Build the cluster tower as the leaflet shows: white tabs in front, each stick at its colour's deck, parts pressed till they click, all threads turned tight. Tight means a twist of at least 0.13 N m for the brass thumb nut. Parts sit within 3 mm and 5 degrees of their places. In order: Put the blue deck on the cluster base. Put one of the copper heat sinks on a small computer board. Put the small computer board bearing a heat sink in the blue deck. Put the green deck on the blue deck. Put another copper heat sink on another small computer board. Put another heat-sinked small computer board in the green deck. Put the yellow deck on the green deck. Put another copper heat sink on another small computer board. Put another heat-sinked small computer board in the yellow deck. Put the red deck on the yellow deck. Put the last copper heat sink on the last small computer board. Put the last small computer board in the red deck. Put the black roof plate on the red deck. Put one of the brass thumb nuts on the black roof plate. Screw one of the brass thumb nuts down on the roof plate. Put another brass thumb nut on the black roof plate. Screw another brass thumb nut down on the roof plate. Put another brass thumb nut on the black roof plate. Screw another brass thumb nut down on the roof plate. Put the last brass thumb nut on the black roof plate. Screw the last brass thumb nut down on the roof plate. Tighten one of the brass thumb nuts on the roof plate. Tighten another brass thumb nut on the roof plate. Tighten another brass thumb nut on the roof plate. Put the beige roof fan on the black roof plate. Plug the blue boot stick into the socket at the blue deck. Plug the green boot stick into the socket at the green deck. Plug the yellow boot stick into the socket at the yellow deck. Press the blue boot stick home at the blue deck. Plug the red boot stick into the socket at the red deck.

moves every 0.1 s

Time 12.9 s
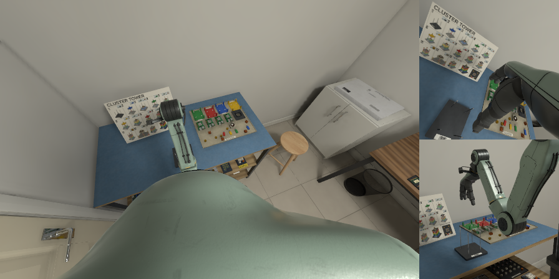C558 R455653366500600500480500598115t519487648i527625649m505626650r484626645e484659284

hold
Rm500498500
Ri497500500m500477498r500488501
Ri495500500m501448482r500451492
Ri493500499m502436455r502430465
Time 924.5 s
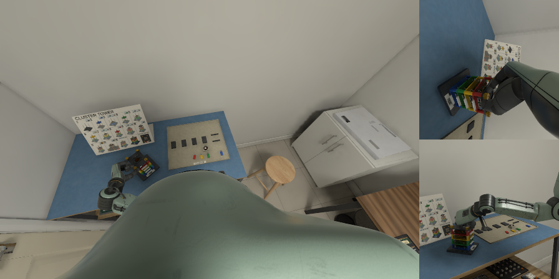C558 R389700322533569564411501546011t519535649i520578651m508552589r487548580e480666250

R502500500500485501500
R502500500500486501500
R502500500500491500500
hold
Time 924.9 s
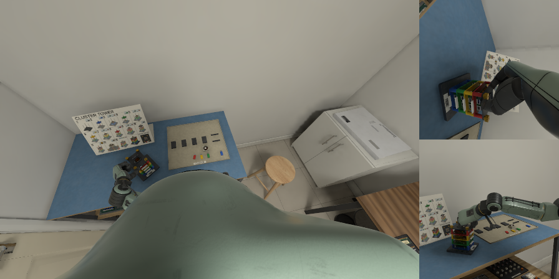C558 R389700322520570569404501528011t519535649i521577650m508552589r487548580e488667248

R500500500500499500500
Rt501502500i500501501
Rt500505500i500498501
Rt500506499i500496500
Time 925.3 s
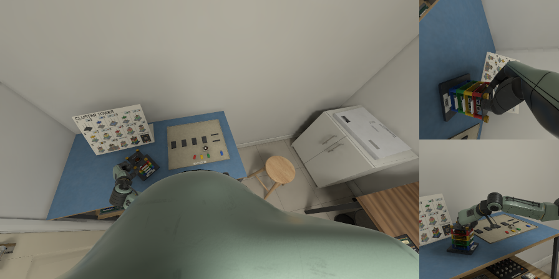C558 R389700322520570569404501527010t519537649i521578651m508552589r487548580e488667248

Rt500506500i501493500
Rt500500499i501493500
Ri501494500
Rt500504499i500496499
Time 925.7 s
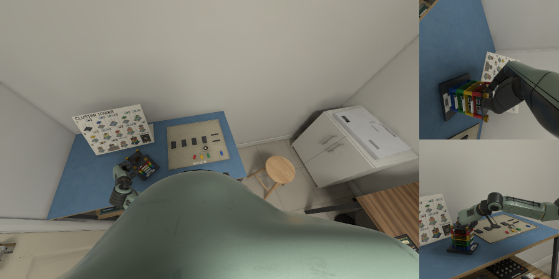C558 R389700322519570569404500527006t519538649i521572651m508552589r487548580e488667248

Rt501517496i502486495m500500498r500501498
Rt503528491i504477490m500500496r500500496
Rt504532488i506472487
Rt503523492i504479492m500500496r500500496
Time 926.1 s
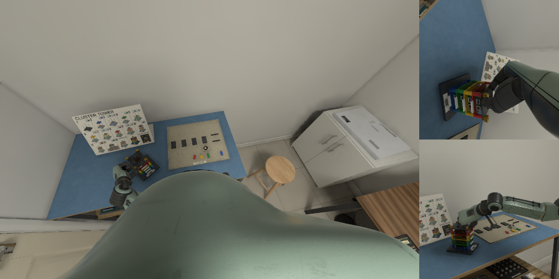C558 R389700322520570569404500527002t519540649i521570650m508553586r487548577e488667248

R499501500500505500500t501515495i502486495m500500496r500500497
R498501501500511500500t502517495i503485495m500500496r500500497
R497501501500514500500t502520493i503482493m500500496r500501497
R497501501500515499500t504523492i504479492m500500496r500501497
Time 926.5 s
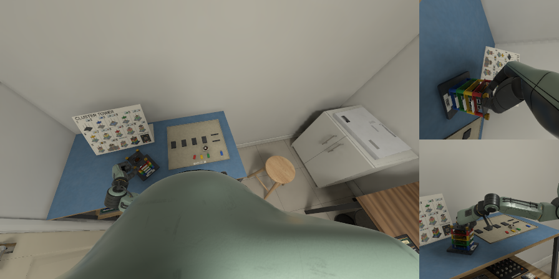C558 R389700322528570566408500539003t518540649i522570650m508553581r487549572e483667250

R498501502499516499500t504527490i504476490m500500496r500501497
R498501502499516500500t505530488i504474489m500500497r500501497
R498500502500515500500t505532487i505473488m500501498
R499503500500514499500i502473487m500501498r500501498
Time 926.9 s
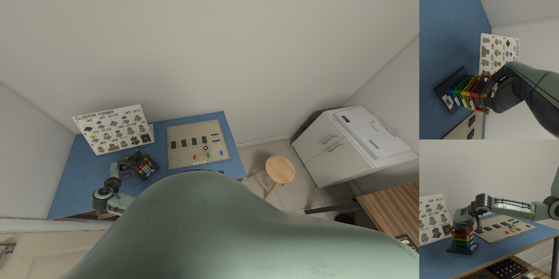C558 R388698323542570558420499560000t517550645i531565649m508553577r486550568e472664252

R501506501499510498500t506520492i496477489r500502499
R503503501t510520492i502476489
hold
Rt512522491
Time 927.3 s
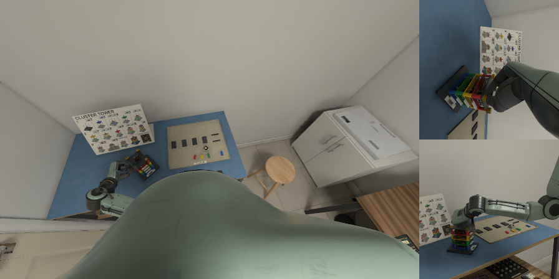C558 R388699322548570554425500566000t512549646i522564648m508554575r486552567e469663252

hold
Rt509517494i503483493
Rt503506498i501494498
R505502502t501500500i500501500
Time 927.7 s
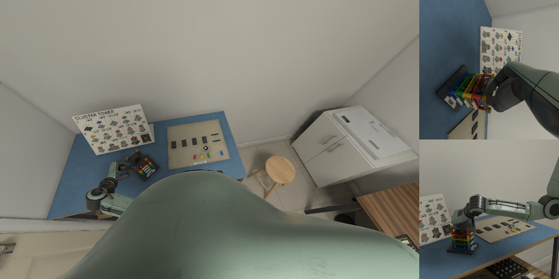C558 R388699322548570554425500566000t512549646i522564648m508554575r486552567e469663252

Rt500499500i500501500
hold
Rt501498500i500500499
R503502502t501495501i499502500
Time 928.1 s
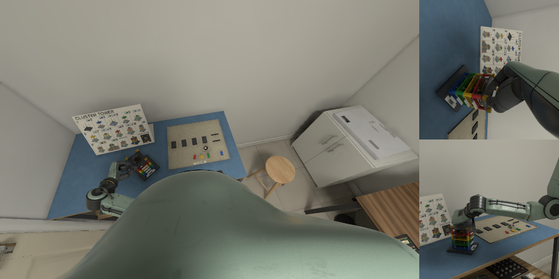C558 R388699322548570554425500566000t511549645i522566648m508554575r486552567e469663252

Rt504488502i498509501m500499503r500498503
R503501501t508484503i498512501m500499505r500497507
R502501501500500500500t510483503i498510501m500497507r500497508
Rt511487503i499504501m500499508r500499507
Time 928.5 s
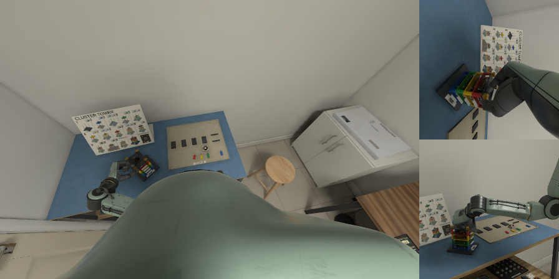C558 R389700322548569553425501567014t519532648i520579650m508551582r487549575e468663252

Rt504497501i500500501m500501505r500500505
Rt499503500i500498500m499502504r500500503
Rt498505500m499500503
Rm500500503r500500501
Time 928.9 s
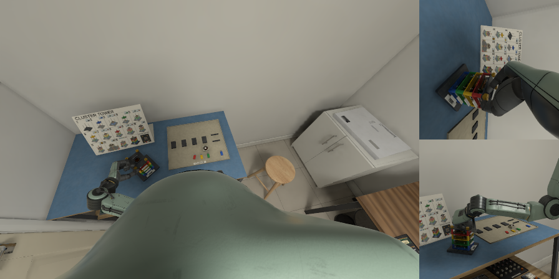C558 R389700322548569553425500567013t520533649i520578650m508552587r487549579e469663252

Rm500500503
hold
hold
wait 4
R502501499500493500500
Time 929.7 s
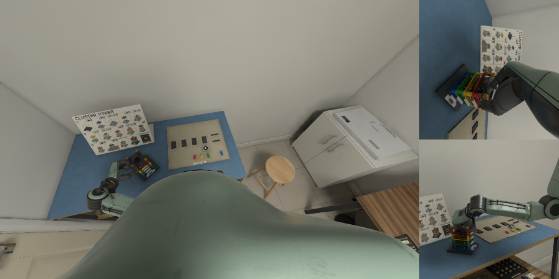C558 R389700322547569554424500565012t520534649i520578650m508552590r487549579e469663252

R503501498500486500500
R505500498500484501500
R505501498500483501500
R504501498500483500500
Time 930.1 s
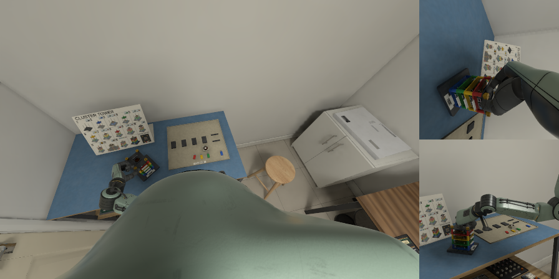C558 R389700322532570564411500545012t520534649i520578650m508552590r487549579e480666250

R503500499500483500500
R502501499500483500500
R503501500500483500500
R503500500500483500500
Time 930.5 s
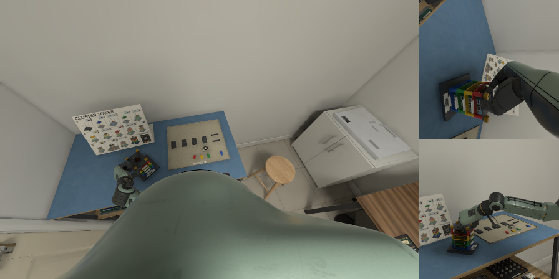C558 R390700322515570570402501520012t520534649i520578650m508552590r487549579e490667248

R503500500500485500500
R502500500500492501500
hold
R499500500500500500500
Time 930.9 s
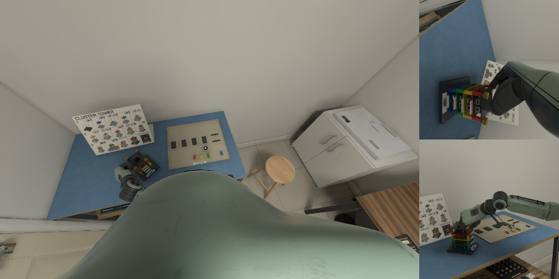C558 R390700322507570572400500510012t520534649i520578650m508552590r487549579e494668246

Rt500502500i500499500
Rt500505500i501496500
Rt500506500
R501500500t499505500i500496500
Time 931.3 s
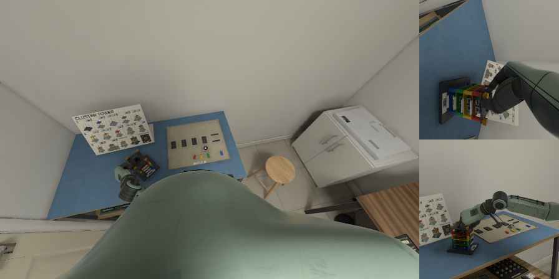C558 R390700322507570572400500510006t520538649i521574650m508552590r487549579e494668246

Rt499500499i500496500
Ri500496500
Rt501507498i501495498
Rt502519495i503485494m500500497r500500497
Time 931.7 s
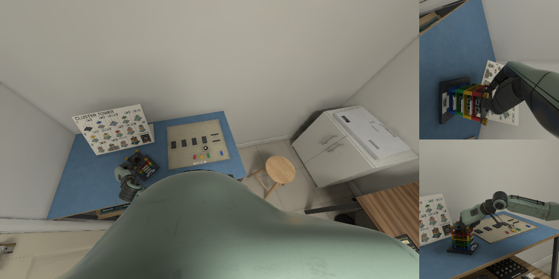C558 R390700322507570572400500510004t520539648i521572650m508552590r487549579e494668246

Rt503529490i505476489m500499496
Rt503530488i505473488m500500496r500500496
R500501500500501500500m500500496r500500497
R499501500500506499500t503529489m500500496r500500497
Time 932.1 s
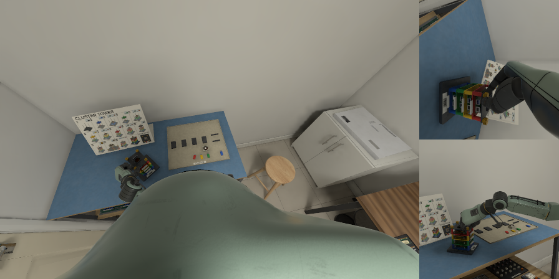C558 R390700322508570571401500511001t519541648i521571649m508552584r487549575e494668246

R497500500500512499500i505474489m500500496r500500497
R497500501500516500500m500500496r500501497
R497501501500517500500
R497500501500516500500t505530488m500500496r500501497
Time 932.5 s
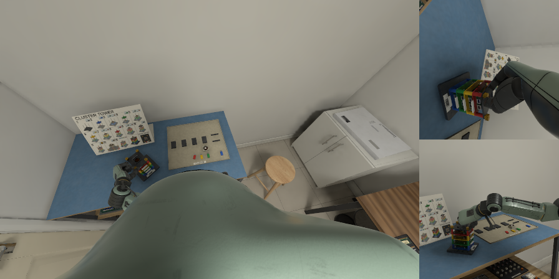C558 R390700322522570568405499531002t518540649i522570649m508552580r487550571e487667248

R498500502500516499500
R498501502500517499500m500501497r500501497
R498501502500517499500
R498500502500516500500
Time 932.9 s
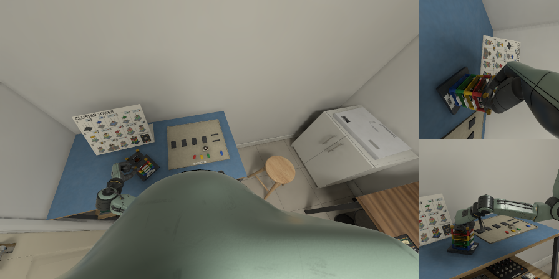C558 R389700322540569560417499556002t518540649i522570649m508553576r486551568e477666251

R498500502499514500500
R499500501499509499500
R500500501500503499500t507531488i504476490m500501499r500501499
hold
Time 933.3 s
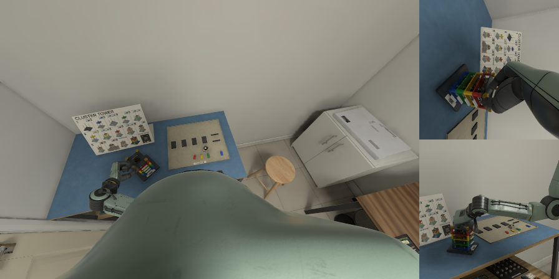C558 R390700322546569555424500565003t518540649i522570649m508554576r486552567e471664252

hold
Rt505524491i503482493
Rt502508498i501494498
Rt500499500i500501500
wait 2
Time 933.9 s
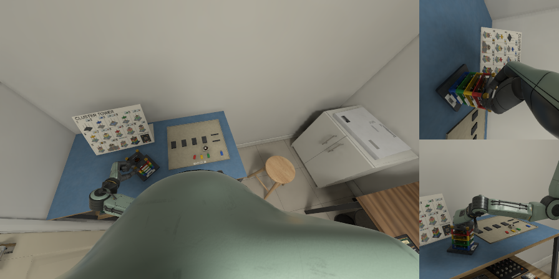C558 R389700322546569555424500565006t518538649i522572649m508554575r486552567e471664252

Rt500500499i500501500
Rt500498500i499503500
Rt500497500i499504500
Rt500497500
Rt501497500m500501504r500498505
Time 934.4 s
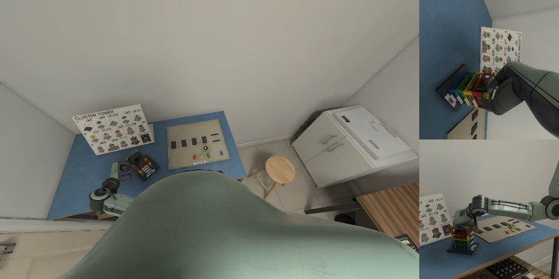C558 R389700322546569555424500565011t517535649i521576649m508554575r486552567e471664252

Ri500501501m500498508r500498506
Rt502500500m500496508r500499506
Ri500501501m500499507r500499507
hold
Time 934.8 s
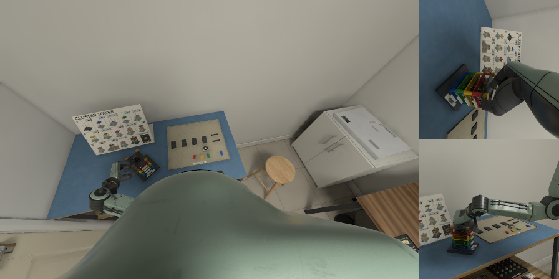C558 R389700322546569555424500565011t519534649i521577650m508551584r487550575e471664252

Rm500501504r500499504
R500500500500499500500
R501500499500494500500i500500499
R502500498500488500500
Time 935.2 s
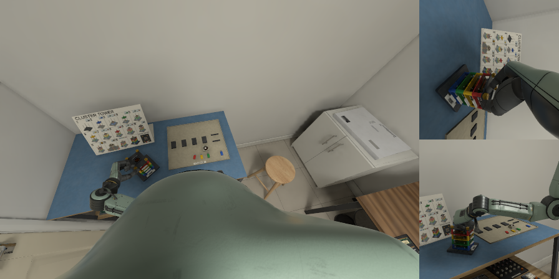C558 R389700322544569557421500562012t519534649i521578650m508552588r487549579e473664251

R503501498499485500500
R502501499499485500500m500500501
R502501499500485500500i500500501
R502501499500485500500
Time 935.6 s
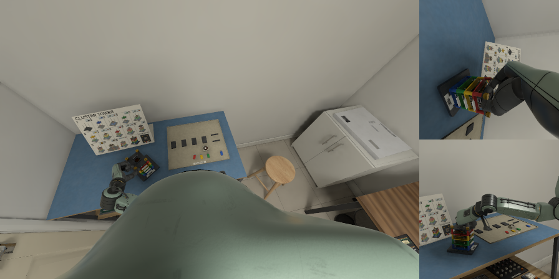C558 R389700322532570564411501545012t520534649i521578649m508552589r487549579e482666250

R502500499500485500500
R502500500500487500500
R502501500500492501500
hold
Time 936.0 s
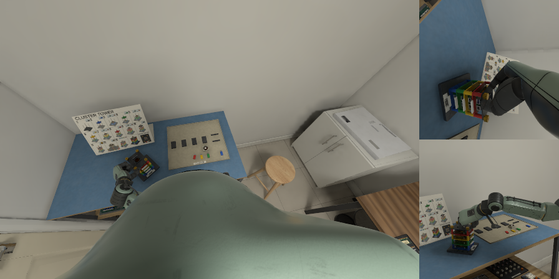C558 R390700322518570570403500525012t520534649i521578650m508552589r487549579e489667248

hold
Rt500502500i500497500r500500501
Rt500505500i501494500
Ri501493500
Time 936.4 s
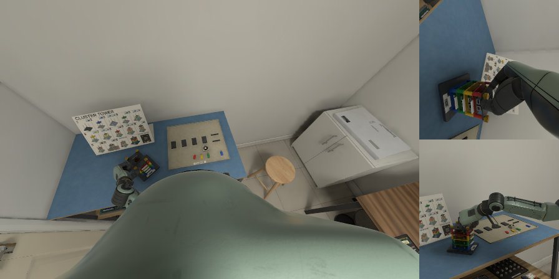C558 R390700322517570570403500525011t520535649i520577651m508552589r487549579e490667248

Rt500504500i501492499
Rt500499500i501492499
Rt500501499i501497499
Rt501512497i502487496m500500499r500500498
